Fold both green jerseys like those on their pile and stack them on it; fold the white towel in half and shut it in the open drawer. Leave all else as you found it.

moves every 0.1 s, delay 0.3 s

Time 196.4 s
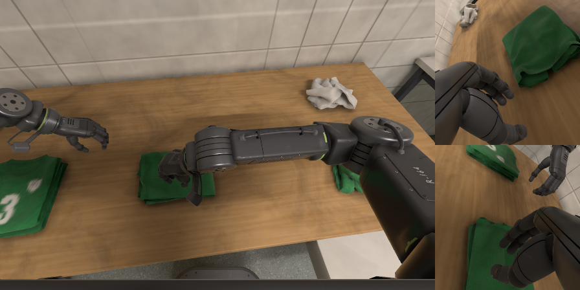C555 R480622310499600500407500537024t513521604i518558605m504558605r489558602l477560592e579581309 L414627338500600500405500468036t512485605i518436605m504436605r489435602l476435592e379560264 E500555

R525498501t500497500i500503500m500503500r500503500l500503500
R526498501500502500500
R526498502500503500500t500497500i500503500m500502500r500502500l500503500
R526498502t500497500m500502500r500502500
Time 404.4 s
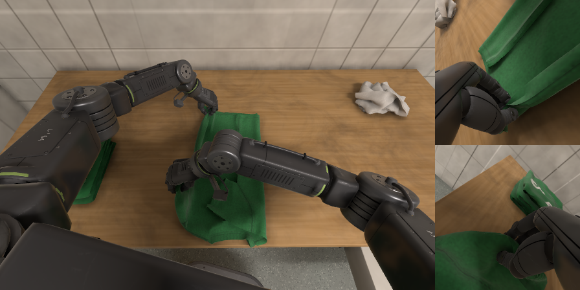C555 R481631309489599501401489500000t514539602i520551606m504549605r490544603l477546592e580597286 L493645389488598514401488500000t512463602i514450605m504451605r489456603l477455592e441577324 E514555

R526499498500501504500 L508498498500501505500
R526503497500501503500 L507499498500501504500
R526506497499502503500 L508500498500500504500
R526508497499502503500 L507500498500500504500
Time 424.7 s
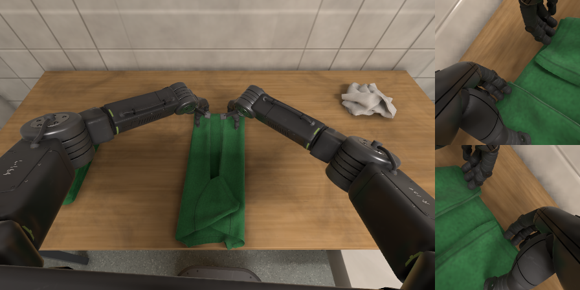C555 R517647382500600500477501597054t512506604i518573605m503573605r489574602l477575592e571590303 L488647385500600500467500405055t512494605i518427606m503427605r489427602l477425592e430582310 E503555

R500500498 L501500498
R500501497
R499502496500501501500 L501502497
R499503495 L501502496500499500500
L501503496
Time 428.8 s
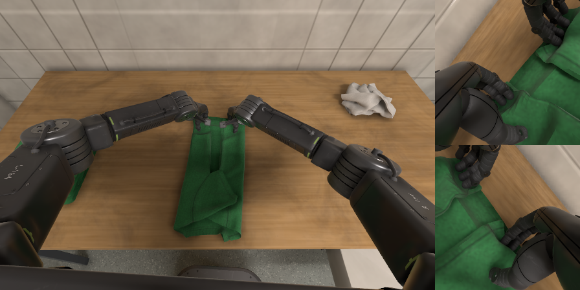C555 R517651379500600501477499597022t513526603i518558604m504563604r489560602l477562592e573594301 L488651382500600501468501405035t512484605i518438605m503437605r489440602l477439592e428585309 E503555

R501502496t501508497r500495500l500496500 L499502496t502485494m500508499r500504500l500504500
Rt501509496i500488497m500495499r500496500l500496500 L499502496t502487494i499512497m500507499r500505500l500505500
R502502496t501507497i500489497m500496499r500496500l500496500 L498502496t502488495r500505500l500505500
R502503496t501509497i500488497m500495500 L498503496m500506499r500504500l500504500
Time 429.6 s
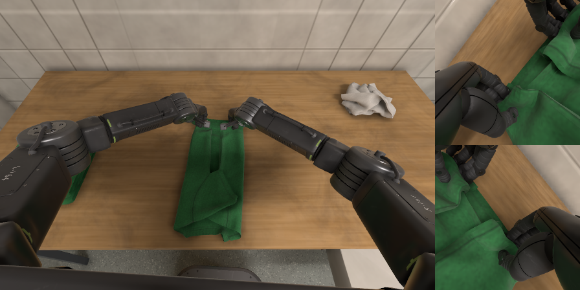C555 R517651377499600501477499597002t514540600i517555605m504555604r489553603l477554592e575594300 L487651380500600501468501405004t514463600i517446604m503447604r489448603l477448592e427585308 E503555

R502504496i499482494m500492498r500497499l500498500
R502504496t501517491 L497504496t502481490i500517494m500508497l500501500
R502503496 L498504496t502480490i499518494m501508497r501503500l500502500
R502503496t502517490i499481493m500492497r500498500l500499500 L498503496t502479489m501508497
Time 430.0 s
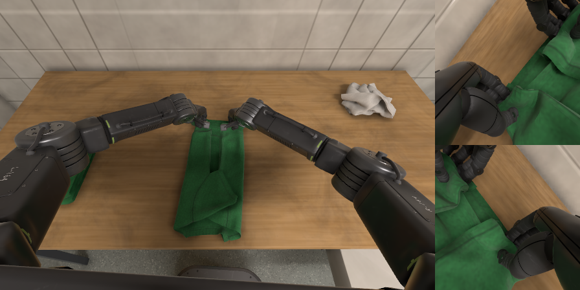C555 R517651377499600501477498597001t515540600i518555605m503554604r489551603l477552592e575594300 L487651379501600501468501405003t514463601i518447605m503448605r489450602l477450592e426585308 E503555

R502504496t502518490m500491497r500497500l500499500 L498503496i498518493m500509497r500503500
R502504496 Lr500504499l500501500
R501503495l500499500 L498504496t502478488l500501500
Li498519493
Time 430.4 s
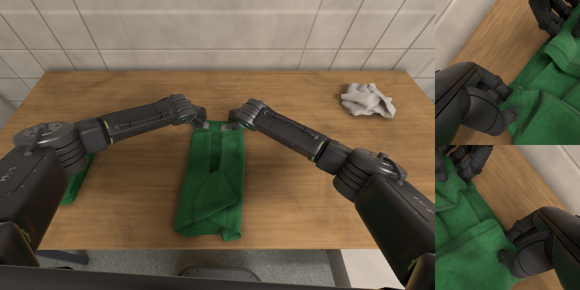C555 R518651376499600501477498597001t515540600i519554605m503554605r489550602l477550592e576595299 L487651379501600501468501405003t515463601i519447605m504449605r490451603l477452592e425585307 E503555

L498503497
Lm501509496
Rt501519489 Ll500501500
Lr500503499
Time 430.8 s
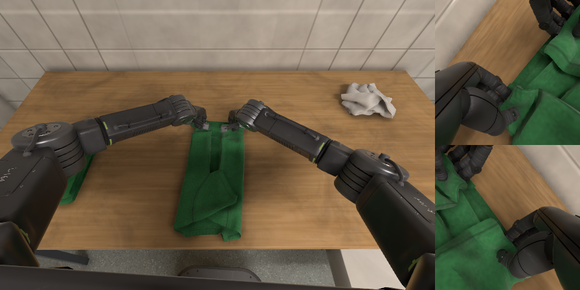C555 R518651375499600501477499597001t515540601i519554605m503553605r489549603l477549592e577595299 L487651378501600501468501405003t514464602i518447606m503450605r489452603l477453592e425585307 E503555

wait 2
Ri497480493
hold
Rl500499500
hold
Rm501491497r500498500
hold
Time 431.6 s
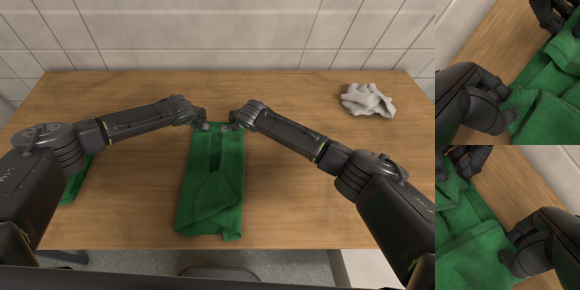C555 R518651375499600501477499597001t514540601i516554606m503553605r489548602l477549592e577595299 L487651378501600501468501405003t514464602i518447606m503450605r489453603l477454592e425585307 E503555

Ri501480492
R502500498 L498500498
R502496498 L498496498500500501500
R501489496500500499500t502520488i498480492l500499500 L498490497
R500483495501500499500 L499483495501500501500i498520492
R500478493502500499500 L499478494502500501500
R500475492503500500500 L500475492503500501500
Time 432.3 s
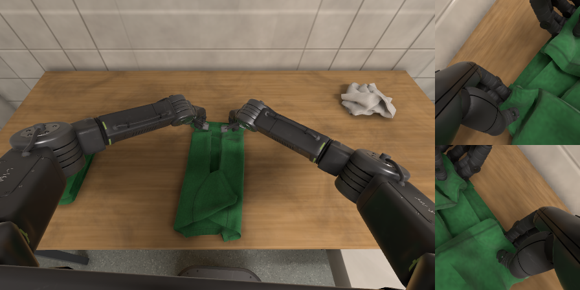C555 R518650374499600501477499597001t515540601i519554606m503552605r489547603l477548592e577594299 L486650377500600501468501405002t514464602i518447606m503450605r489453603l477454592e424584307 E503555

R500475491503500500500t502520489 L499475491504500500500t502477488
R500475491503500500500 L500476490504500500500
R500476489504500500500i501479492 L499476489504500500500
R499476487504500500500r501499499 L500476487504500500500m501509496r500502500l500501500
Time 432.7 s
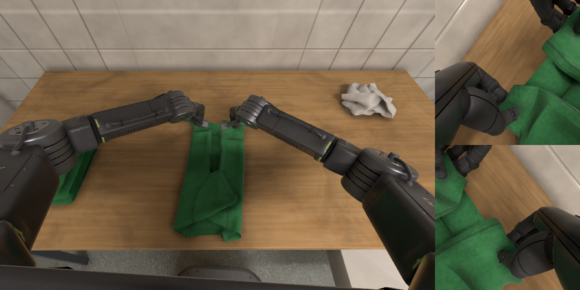C555 R518642372500600504477496597000t514540601i516554606m503551605r489547603l476547592e581593298 L486642376499600503468503405001t514463602i513448605m503451605r489454602l477454592e420582306 E503555

R500477485504500500500 L499477485504500500500
R499477483504500500500t502520488m501491496 L499477483504500500500t502477487e488491497
R499479482504500500500r500499500 L499478482504500500500
R499480482504500500500e510495498 L499480482504500500500
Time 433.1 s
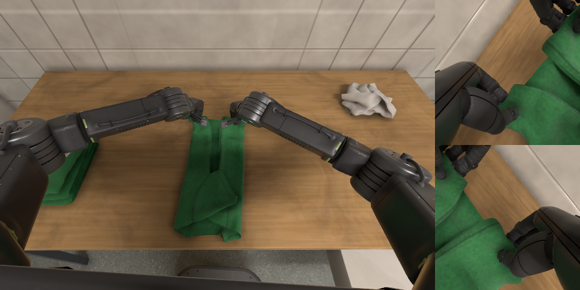C555 R518634369500600508477492597000t515540601i517554606m503552605r489547602l476547592e585592297 L486634372499600509468508406001t514463602i513448606m503451605r489455603l477454592e415580304 E503555

R499481481504500500500 L499481481503500500500
R499481480503500500500 L499482481503500500500
R499482479503500500500 L499482479503500501500
R499483479503500500500 L499483479503500501500
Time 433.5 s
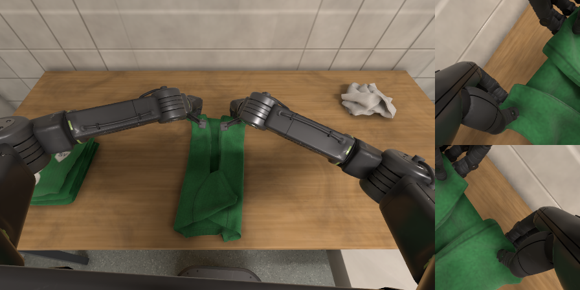C555 R517627363500599514477487597000t515540601i518554606m504552605r490546602l476547592e589591296 L486627366499599514468513406001t514463602i513448606m504451605r489455603l477455592e411577303 E503555

R499485479503500500500 L500485479503500500500
R499487480 L499487480
R499490484502500500500e505496500 L499490483502500500500
R499493487e504493502 L500493487
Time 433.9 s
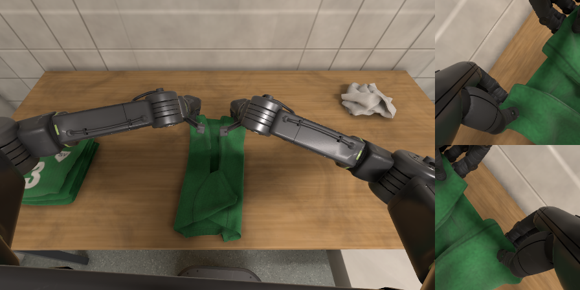C555 R517621357500599517477483596000t515540601i518554606m504552605r490546602l476547592e591590295 L485621360499599517468516407001t514463602i513448606m504451605r489455603l477455592e408576301 E503555

R500496492 L500496492
hold
L500499498
hold
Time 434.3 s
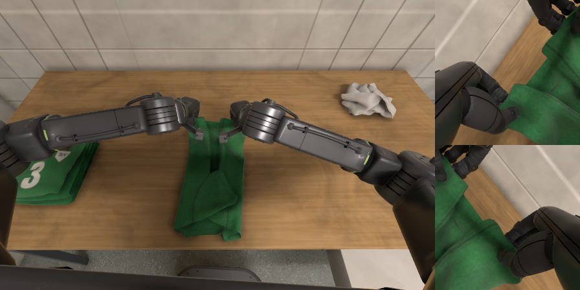C555 R517617352500598520477480595000t515540601i518554606m504552605r490546602l476547592e593589295 L485617355499598520468519407001t514463602i513448606m504451605r489455603l477455592e406576300 E503555

hold
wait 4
B496500500
B484501499
B469501498
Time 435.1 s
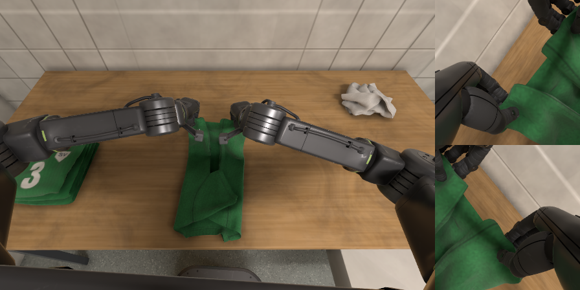C555 R517617351500598520477481595000t515540601i518554606m504552605r490546602l476547592e594589295 L485617354499598520468518407001t514463602i513448606m504451605r489455603l477455592e406576300 E503555

B456501498
B450502498
B451502497
B459501497
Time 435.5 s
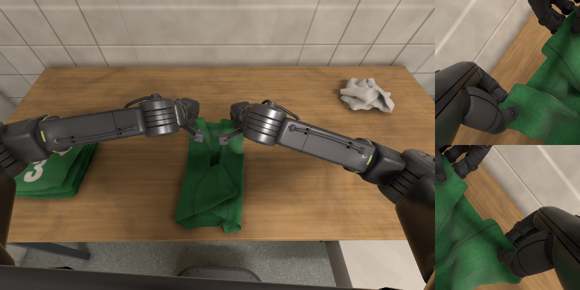C555 R517617350500598520477481596000t515540601i518554606m504552605r490546602l476547592e594589293 L485617353499598519468518407001t514463602i513448606m504451605r489455603l477455592e405576297 E503555

B472501499
B488501500
hold
hold
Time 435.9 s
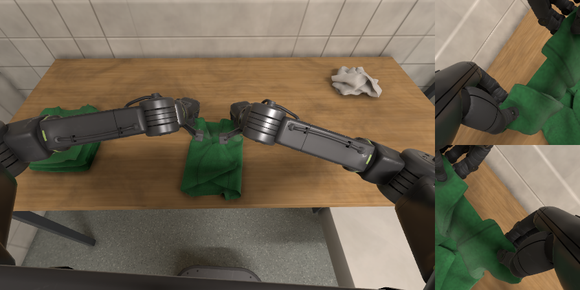C554 R517617352500598520477480595000t515540601i518554606m504552605r490546602l476547592e594589298 L485617355499598520468519407001t514463602i513448606m504451605r489455603l477455592e406576303 E503555

hold
hold
hold
R501499498
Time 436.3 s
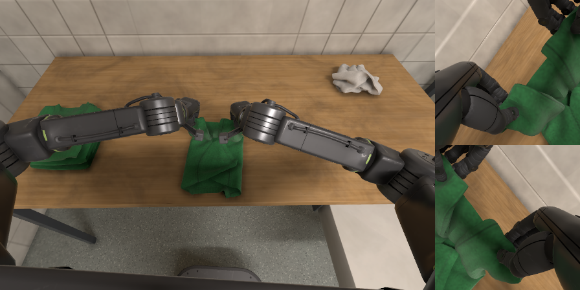C555 R517618351500598519477481596000t515540601i518554606m504552605r490546602l476547592e593589294 L485618354499598519468518407001t514463602i513448606m504451605r489455603l477455592e406576299 E503555

hold
hold
hold
hold
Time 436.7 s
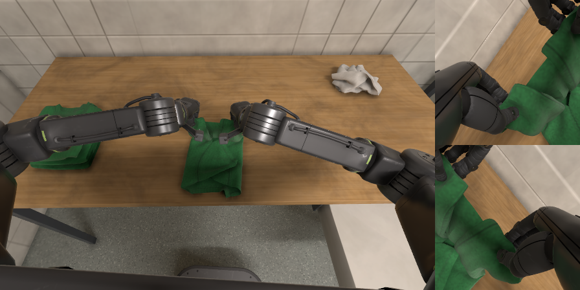C555 R517617351500598520477481595000t515540601i518554606m504552605r490546602l476547592e594589295 L485617354499598520468518407001t514463602i513448606m504451605r489455603l477455592e406576300 E503555

hold
hold
R500500499 L500500499
R499501497 L500501497
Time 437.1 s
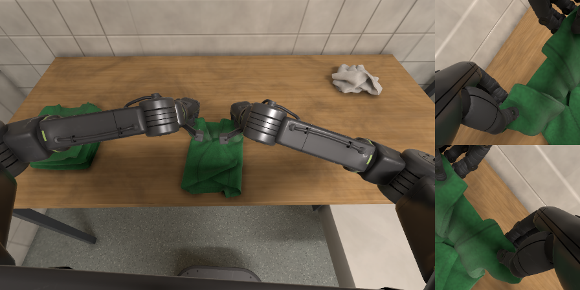C555 R517617351500598520477481595000t515540601i518554606m504552605r490546602l476547592e594589295 L485617354499598520468518407001t514463602i513448606m504451605r489455603l477455592e406576300 E503555

R499503494501500500500 L499503493501500500500
R498506490502500500500 L498506489502500500500
R497509487503500500500 L498510486503500500500
R496512485504500501500 L498512484504501500500
R496514484 L497514483
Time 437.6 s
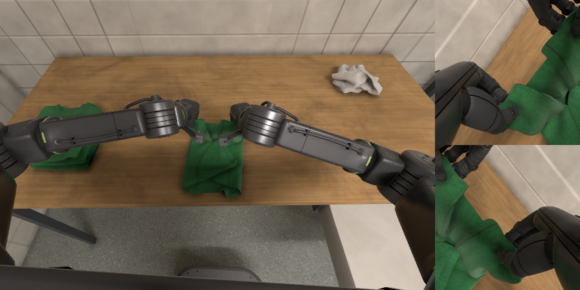C555 R517618350500598520477480595000t515540601i518554606m504552605r490546602l476547592e594589294 L485618353499598520468519407001t514463602i513448606m504451605r489455603l477455592e405576299 E503555

R497515484503500500500 L497515484503500500500
R498516485503501500500 L498517485503500500500
R498517486 L499517486
R499518487 L499518486
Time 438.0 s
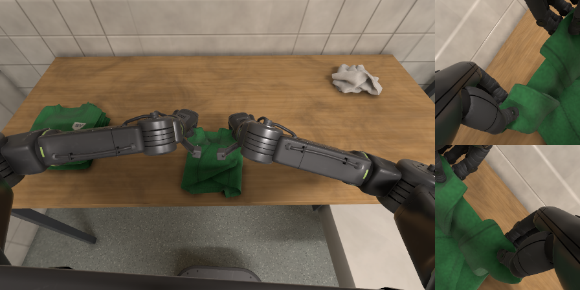C555 R515623345499597524478476594000t515540601i518554606m504552605r490546602l476547592e594594291 L484623347499597524467523408001t514463602i513448606m504451605r489455603l477455592e403580295 E503555

R499519488501500500500 L499519487501500500500
R499519488 L499519488
R499519489501500500500e501507493 L499519490501500500500
R500517491 L499518492
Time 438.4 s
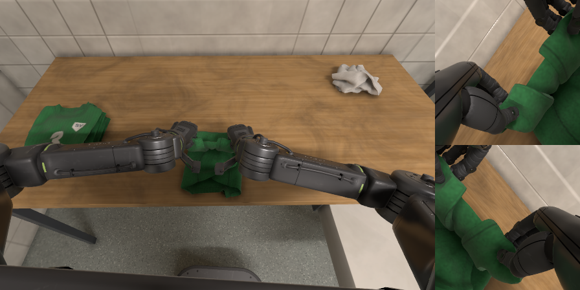C555 R515629341499596526478474594000t515541601i518554606m504552605r490546602l476547592e594598288 L484630343499596526467525409001t514463602i513448606m504451605r489455603l477455592e402584293 E503555

R500515493 L500514494e501505498
R500511495 L501511495e502503500
R501506497
hold
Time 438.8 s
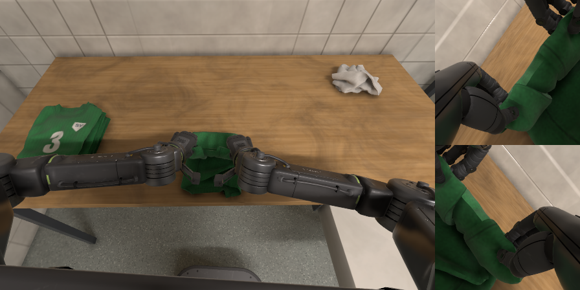C555 R514636338499596527478473594000t515541601i518554606m504552605r490546602l476547592e594600285 L483636340499596527467525409001t514463602i513448606m504451605r489455603l477455592e402587290 E503555

L500500498
R500500499
hold
hold
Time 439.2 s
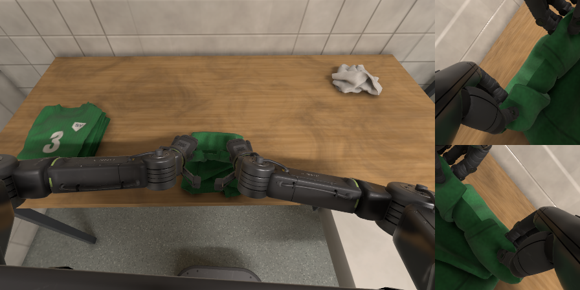C555 R515637337499596527478473594000t515541601i518554606m504552605r490546602l476547592e594601285 L483637340499596527467525409001t514463602i513448606m504451605r489455603l477455592e403587291 E503555

E497494
E491481
E487470
E488472
hold
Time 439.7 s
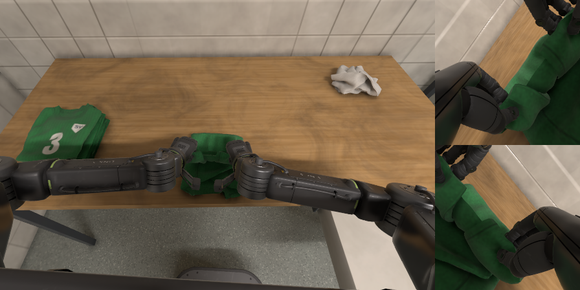C553 R513638337499596527477473594000t515541601i518554606m504552605r490546602l476547592e593601285 L482638339499596527468525409001t514463602i513448606m504451605r489455603l477455592e402588289 E502554

hold
hold
hold
hold
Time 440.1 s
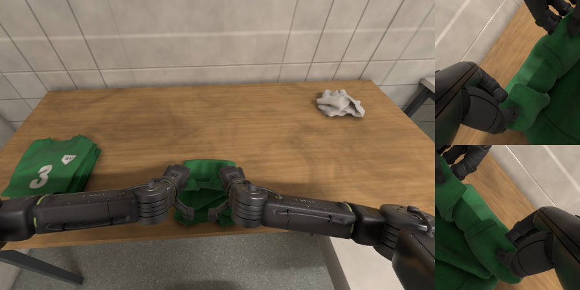C548 R509639336498596527473473593000t515541601i518554606m504552605r490546602l476547592e591602288 L478639337498596527472525407001t514463602i513448606m504451605r489455603l477455592e400589283 E500548

hold
R500501500499500500500 L500501500499500500500
R501503501497500500500 L500503502497500500500
R501506503494499500500 L500507503494500500500
R501508504492499499500 L500509504492501500500
R500510504491500499500 L501510503491501500500
R500509503491500499500t501519489 L500509503491501500500t502479488m500509496
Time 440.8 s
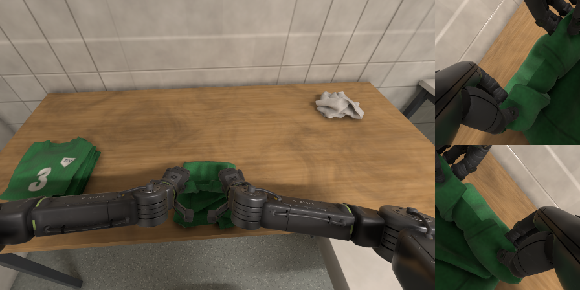C547 R509640336498597525473475593000t515541601i518554606m504552605r490546602l476547592e591602289 L478640337498597525472523407001t514463602i513448606m504451605r489455603l477455592e400589284 E500548

R501507502492500500500t501518490i499480492m500492496 L500507502492500499500t502481490i503518494m500508497
R501504501493500500500 L500504501493500499500t501482491
R501503500494500500500t500512494i500484494m500493497r500501500l500501500 L500503500495500500500t500487494i503515495m501506497r501500500l500499500
R500502499496500499500t499497501i501492498m500498499r500504500l500505500 L500502499496500500500t498500500i503507498m501501499r501496500l499495500
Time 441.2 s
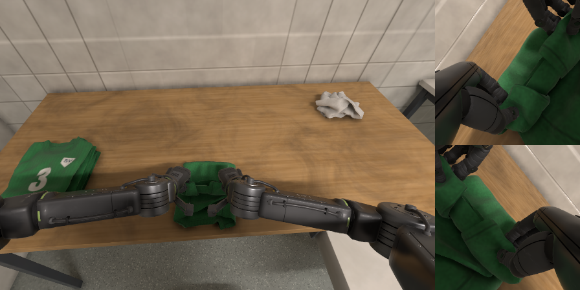C548 R509644338499599515472486595000t515540601i518554606m504552605r490546602l476547592e590601290 L478644338498599514471513405001t515463602i513448606m503451605r489455603l477455592e401588285 E500548

R500501499496500499500t498488503i501498499m500501500r500506500l500506500 L500501499496500500500t497509502i502500499m500497500r501494499l501494500
R500500498497500500500t497486503r500506500l500506500 L500500498496500500500t497509502i502501499m500498500r500494499l500495500
R500500498497500500500t497484502i499503499m500504500r500506500l500506500 L500500498496500500500t497512501i501496499m500494500r500493500l500494500
R501500497497500500500i499502500m500502500r500503500l500503500 L500501497497500500500t498508501i501498500m500497500r500496500
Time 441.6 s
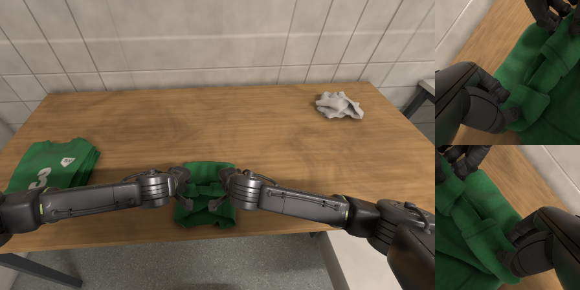C548 R509645338499600508472492596002t515538602i518553606m504552605r490548602l476550592e589601291 L478645338499600508471507404003t516465603i517449606m504451605r490453603l477452592e401587286 E500548

R501500496497500500500t499489500i500505500m500505500r500505500l500505500 L500501496497500499500t499509500i500494500m500494500r500493500l500493500
R501500495t500498500m500503500r500503500 L500500495t500502500i500497500m500498500r500497500l500496500
R500500494498500500500t501498500i500506500m500506500r500506500l500506500 L500500494498500500500t500504500i500494500m500494500r500493500l500493500
R500500494t501501500i500503500m500503500r500504500l500503500 L500500494t501500500i500497500m500497500r500497500l500497500
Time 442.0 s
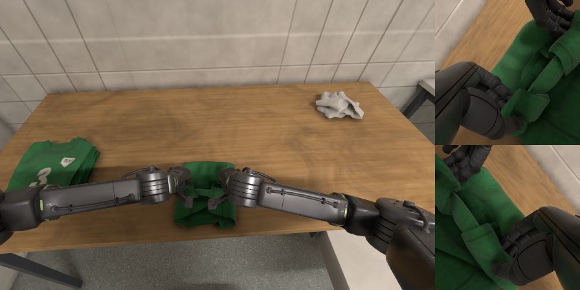C548 R509645337500600504472496596020t512521604i517554605m504554605r490554602l476556592e589601291 L478645338499600504471503404018t512477605i518447605m504446605r490446602l477446592e401587287 E500548

R500500494498500500500t501497500i500505500m500505500r500506500l500505500 L500500493499500500500t500504500i500494500m500494500r500494500l500494500
R500500493t500498500i500502500m500502500r500503500l500503500 L500500493499500500500t500501500i500498500m500498500r500498500l500498500
R500500494t500496500i500504500m500504500r500504500l500504500 L500499494t500504500i500496500m500496500r500496500l500495500
R500500495r500502500 L500499495
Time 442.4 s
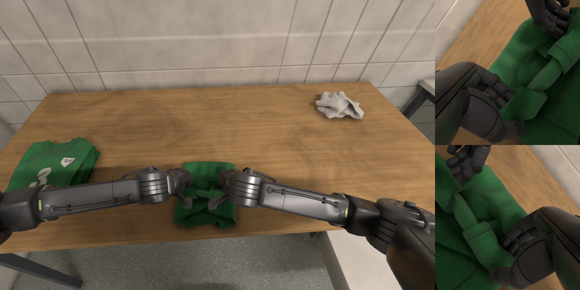C548 R509645335500600501472498596028t513519604i518559605m503559605r489560602l476561592e589601291 L477646336500600501471501404027t512480605i518441605m503441605r490440602l477439592e401587286 E500548

hold
hold
L500500499t500501500
R501499499
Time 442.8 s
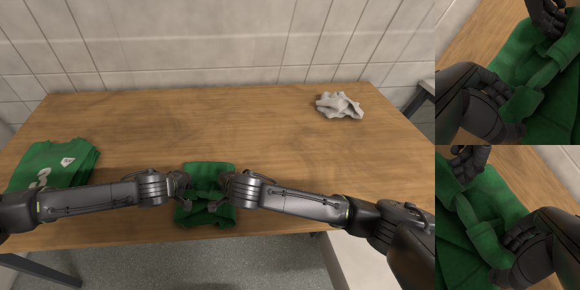C548 R509646334500600500472500596034t513516604i518563605m503563605r489564602l476565592e589601291 L477646334500600501471501404033t512483605i518437605m503437605r490437602l477435592e401587286 E500548

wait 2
R500500495e500497502 L500500495
R500501491499499499500e501498501 L500500492499501500500
R499501486 L501501486498502500500
R499501481498499499500 L501501482498502499500
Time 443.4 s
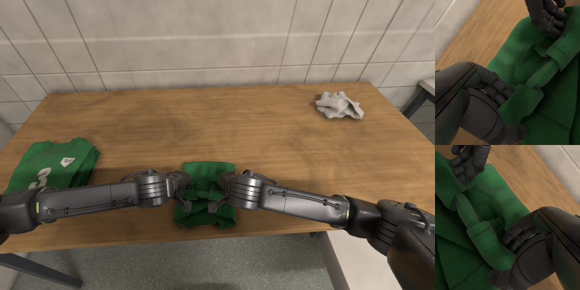C548 R509646333500600500472500596036t513515604i518564605m503564605r489564602l476566592e590601290 L477646334500600501471500404036t512485605i518437605m503437605r490436602l477434592e400587285 E500548

R499501477498499500500 L501501478497502499500e495499495
R499502475497498500500 L501501475497502499500e495498495
R499502474497498500500 L501501474497502500500
R498501473497498500500e502494504 L501502473497502500500
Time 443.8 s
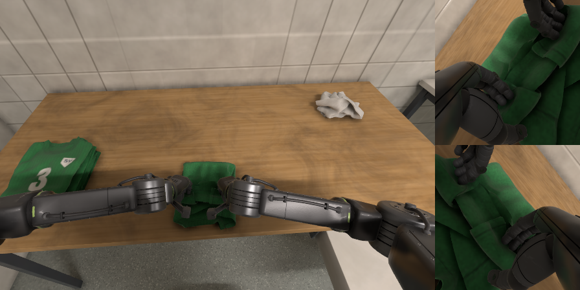C548 R509646328501600499471501596036t513515604i518564605m503564605r489564602l476566592e590601290 L478646329500600499470499405036t512485605i518437605m503437605r490436602l477434592e399587284 E500548

R497501470497499500500e502481516 L501501471497501500500
R497501468496499499500e500471526 L500501469496501500500
R498501468496499499500e497467529 L500501468
R499501470496499499500e494468527 L500501469497501500500
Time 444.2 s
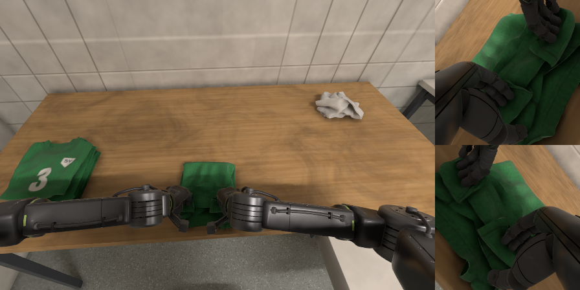C547 R508647318500600495469504595036t513515604i518564605m503564605r489564602l476566592e591600290 L478647319501600495467495406036t512485605i518437605m503437605r490436602l477434592e397587282 E500548

R500500475e494475521 L500500474497501500500
R501499482497499500500e496482513 L499499481497501500500t500501500i500499500m500499500
R503496491497499500500e500484509 L496496490497501499500
R506492498497498500500t500499500i500501500m500501500r500501500l501501500e505482507 L493492497498502499500r500499500l500499500
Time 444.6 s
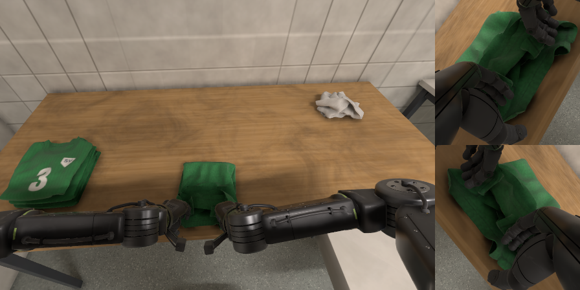C547 R508647309501600492468508594036t513515604i518564605m503564605r489564602l476566592e590592297 L478647310501600492466492406036t512485605i518437605m503437605r490436602l477434592e396588279 E500548

R511486504498498500500e510474508 L490486502498502499500
R515481507498497500500l500501500e514466508 L487481504498503500500t500501500i500499500m500499500
R518477510498497500500t500499500r500501500l500501500e516460506 L485477505r500499500
R519475511t500499500i500501500m500501500r500501500e517458504 L483475506499503500500r500499500l500499500
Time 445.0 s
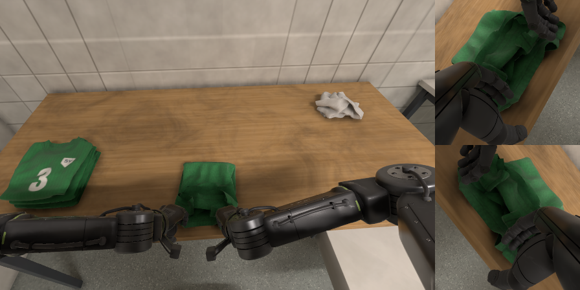C547 R509645306501599489466511593037t513514604i518564605m503565605r489565602l477566592e591584302 L476645307501599488464490407037t512486605i518436605m503436605r490435602l477433592e393586277 E500548

R520476512498498500500e520464498 L483476507
R519478512t500499500i500501500r500501500l500501500e521472494 L484479508499502500500t500501500i500499500m500499500r500499500
R518482513e519478492 L485482509
R517485513t500499500i500501500m500501500r500501500l500501500 L487485510r500499500l500499500
